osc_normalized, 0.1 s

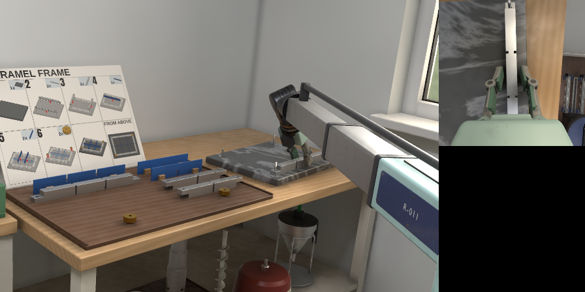R 853 -623 47, 7 -57 -82, -99 -11 0, 34. Base. Camera -156 777 521, 67 -70 -26, -70 -71 9

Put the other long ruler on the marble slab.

[0.000, 0.000, 0.000, 0.000, 0.000, 0.000, 0.30, 0.000, 0.000, 0.000]
